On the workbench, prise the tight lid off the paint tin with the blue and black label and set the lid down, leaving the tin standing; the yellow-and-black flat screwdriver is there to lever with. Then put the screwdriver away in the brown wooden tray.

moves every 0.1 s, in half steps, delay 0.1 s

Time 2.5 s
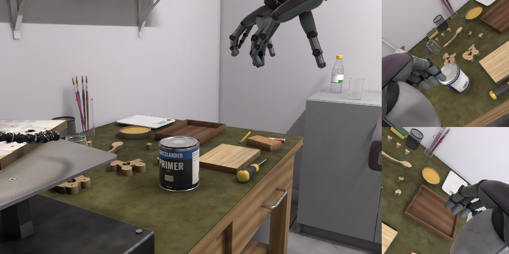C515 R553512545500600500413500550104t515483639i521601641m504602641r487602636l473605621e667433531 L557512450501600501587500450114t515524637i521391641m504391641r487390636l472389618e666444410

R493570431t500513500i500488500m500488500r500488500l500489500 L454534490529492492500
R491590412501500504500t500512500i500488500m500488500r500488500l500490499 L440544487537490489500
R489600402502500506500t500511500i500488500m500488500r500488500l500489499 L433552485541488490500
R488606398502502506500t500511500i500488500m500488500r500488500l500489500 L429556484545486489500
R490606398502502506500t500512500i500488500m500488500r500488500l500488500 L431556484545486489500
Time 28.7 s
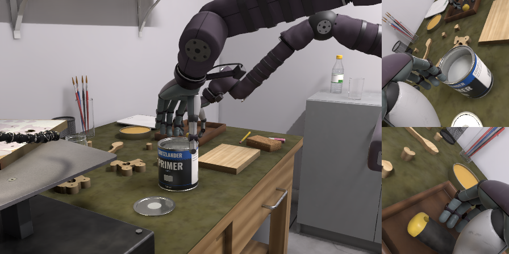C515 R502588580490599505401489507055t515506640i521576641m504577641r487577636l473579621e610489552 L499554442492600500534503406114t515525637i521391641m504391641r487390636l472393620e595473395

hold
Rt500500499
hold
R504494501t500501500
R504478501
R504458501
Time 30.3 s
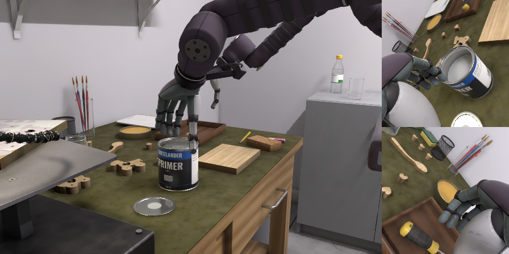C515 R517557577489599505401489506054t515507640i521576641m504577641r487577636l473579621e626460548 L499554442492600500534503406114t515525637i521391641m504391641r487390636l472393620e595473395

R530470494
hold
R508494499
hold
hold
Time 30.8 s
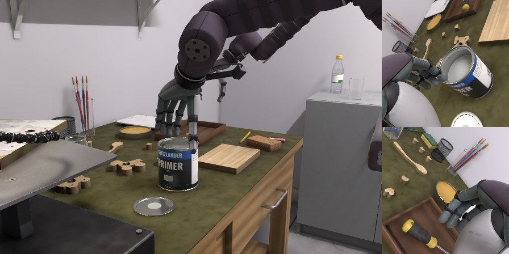C515 R520553576490599505401490506054t515507640i521576641m504577641r487577636l473579621e630456547 L499554442492600500534503406114t515525637i521391641m504391641r487390636l472393620e595473395

L504496501
hold
hold
hold
hold
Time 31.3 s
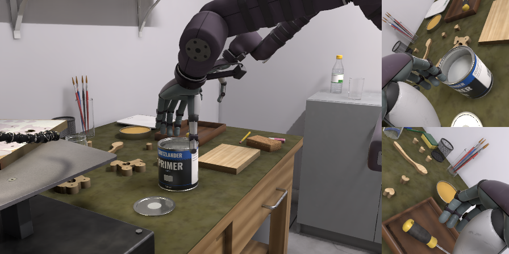C515 R520553576490599505401490506054t515507640i521576641m504577641r487577636l473579621e630457547 L499554442492600500534503406114t515525637i521391641m504391641r487390636l472393620e595473395

hold
hold
hold
hold
hold
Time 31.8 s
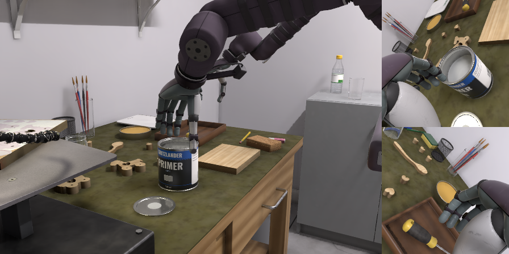C515 R520553576490599505401490506054t515507640i521576641m504577641r487577636l473579621e630457547 L499554442492600500534503406114t515525637i521391641m504391641r487390636l472393620e595473395

done
